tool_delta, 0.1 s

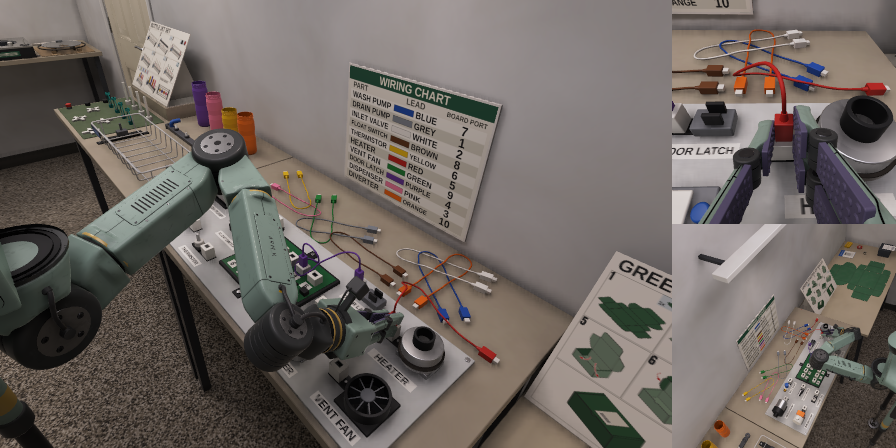R 104 527 469, 68 48 55, 64 -1 -77, 15. Base. Camera 1450, 2 57 82, 100 -3 0

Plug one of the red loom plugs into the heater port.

R496500503500497501485 B500500500
